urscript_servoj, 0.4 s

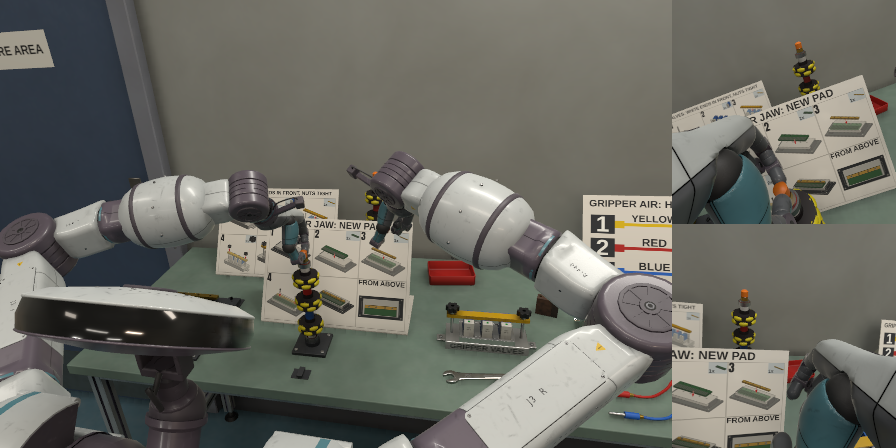R joints 151 54 -90 110 -103 79 -91, 774 -186 305, 15 33 -93, 92 -40 0, 27, tips 24 25 134, 25 91 135, 9 54 93. L joints 146 39 -87 113 74 -81 87, 733 14 264, 6 -21 -98, -99 -12 -4, 3, tips 24 -40 132, 27 -72 135, 9 -56 80. Torso joints 299. Base. Camera -213 -333 798, 88 24 -41, 23 -97 -6
servoj([2.6278, 0.9422, -1.5782, 1.9201, -1.8060, 1.3824, -1.5950]) # right
rq_move(197) # right
set_thumb([0.024, 0.025, 0.134]) # right
set_index([0.025, 0.091, 0.135]) # right
set_middle([0.009, 0.054, 0.093]) # right
servoj([2.5519, 0.6751, -1.5268, 1.9693, 1.2869, -1.4217, 1.5174]) # left
rq_move(248) # left
set_thumb([0.024, -0.040, 0.132]) # left
set_index([0.027, -0.072, 0.135]) # left
set_middle([0.009, -0.056, 0.080]) # left
set_torso([0.299])
set_base([0.000, 0.000, 0.0000])

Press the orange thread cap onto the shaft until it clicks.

servoj([2.6269, 0.9409, -1.5787, 1.9176, -1.8062, 1.3817, -1.5961]) # right
set_index([0.024, 0.091, 0.136]) # right
servoj([2.5406, 0.6767, -1.5318, 1.9743, 1.2764, -1.4164, 1.5215]) # left
rq_move(255) # left
set_thumb([0.028, -0.065, 0.120]) # left
set_index([0.032, -0.049, 0.121]) # left
set_middle([0.009, -0.056, 0.079]) # left
set_base([0.000, 0.000, 0.0001])
